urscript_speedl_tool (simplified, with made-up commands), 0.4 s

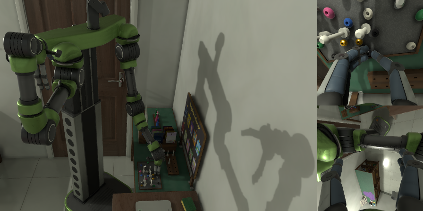R -394 497 908, 1 90 43, 8 43 -90, 126, tips 0 -75 146, 12 74 147, -12 74 147. L 125 1423 1243, 3 100 -7, 15 7 99, 5, tips 0 10 146, 12 -12 147, -12 -11 147. Base. Camera 2165, 5 56 82, 100 -9 0

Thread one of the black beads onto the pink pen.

right: speedl(in_tool([0.000, 0.000, 0.000, 0.00, 0.00, 0.00]), a=5)
right: rq_move(0)
right: set_thumb([0.000, 0.000, 0.000])
right: set_index([0.000, 0.000, 0.000])
right: set_middle([0.000, 0.000, 0.000])
left: speedl(in_tool([0.001, -0.001, 0.000, -0.01, 0.03, 0.00]), a=5)
left: rq_move(251)
left: set_thumb([0.000, 0.000, 0.000])
left: set_index([0.000, 0.000, 0.000])
left: set_middle([0.000, 0.000, 0.000])
set_base([0.000, 0.000, 0.000])
